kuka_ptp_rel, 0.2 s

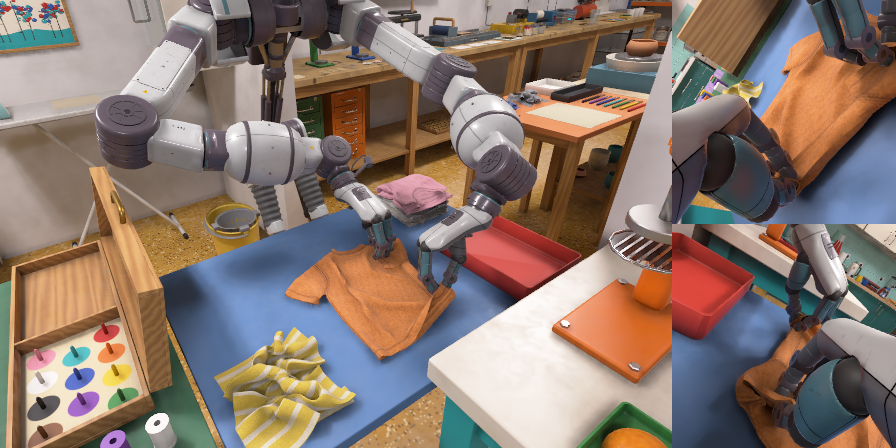R joints 86 46 -98 118 9 -73 98, 665 -104 19, 23 3 -97, 97 -10 22, 0, tips 23 54 149, 30 73 154, 6 69 151. L joints 92 10 -78 47 109 -62 -93, 869 -105 40, 24 -13 -96, 37 93 -4, 0, tips 22 -53 151, 31 -67 153, 6 -66 153. Torso joints 486. Base. Camera 1302 -621 585, -73 46 -51, 55 83 -5

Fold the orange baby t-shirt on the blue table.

R: PTP_REL {A1 -0.29, A2 0.20, A3 -0.07, A4 0.36, A5 -0.93, A6 -0.15, A7 0.32}
R: SET_thumb({thumb_x 1.0, thumb_y 5.1, thumb_z -2.7})
R: SET_index({index_x -0.4, index_y -2.5, index_z -1.5})
R: SET_middle({middle_x 0.0, middle_y -1.0, middle_z -0.7})
